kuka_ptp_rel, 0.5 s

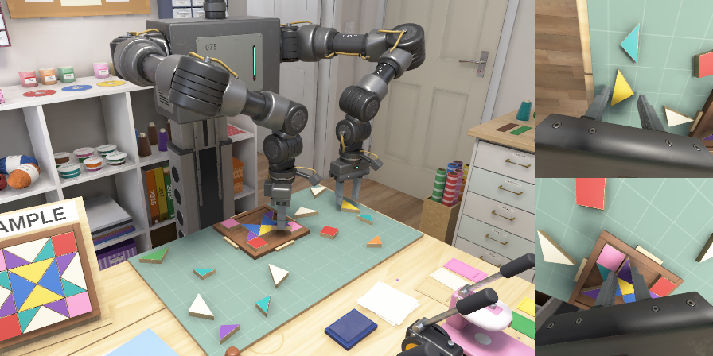R joints 91 4 -114 103 -67 -4 -42, 440 -46 55, 0 0 -100, 76 -65 0, 26. L joints 95 25 -124 115 -58 -9 -9, 439 197 48, 0 0 -100, -9 -100 0, 49. Torso joints 757. Base. Camera 1165 -604 604, -74 52 -42, 58 82 0

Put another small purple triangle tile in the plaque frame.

R: PTP_REL {A1 -1.25, A2 -0.24, A3 -0.66, A4 -0.63, A5 0.54, A6 -1.14, A7 -0.39}
R: GRIP(20.3)
L: PTP_REL {A1 -2.17, A2 -0.33, A3 -0.49, A4 -1.65, A5 0.92, A6 -1.48, A7 -1.75}
